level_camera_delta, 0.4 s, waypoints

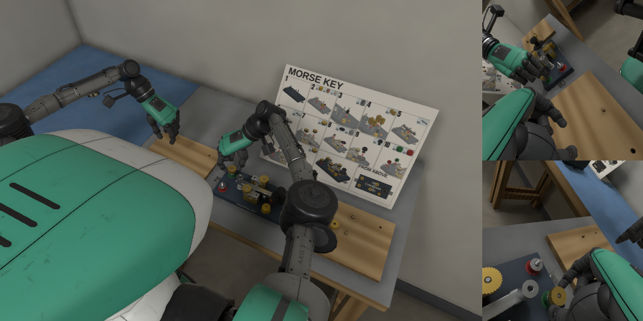R -22 799 642, 0 100 0, -100 0 -9, 14, tips 15 27 124, 15 67 125, 7 45 69, -10 42 61, -22 41 56. L -223 756 721, 0 100 0, -87 0 50, 15, tips 15 -25 124, 15 -68 126, 6 -43 74, -10 -40 66, -21 -39 59. Base. Camera 849, 0 77 64, 100 -1 0

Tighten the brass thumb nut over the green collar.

R500499500500500500495t484505500i516496500m500500500l500500500 L500500500500500500499t500500500i500500500m500500500r500500499l500500500 B500500500
